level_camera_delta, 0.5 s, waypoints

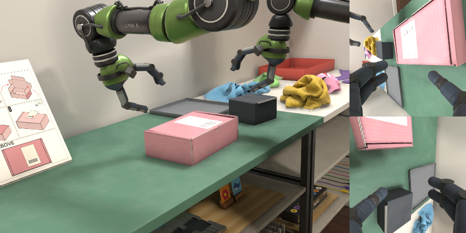R 198 197 1151, -57 71 42, -56 -71 43, 66, tips 0 -42 145, 12 41 147, -12 41 146. L -75 207 1018, 67 61 42, -52 79 -33, 66, tips 0 42 146, 12 -40 146, -12 -40 147. Base. Camera 1189, -1 26 97, 100 6 0

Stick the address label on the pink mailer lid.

R500500500500500500501t500500500i500500500m500500500 L451492463500500500501t500501500i500499500m500499500 B500500500
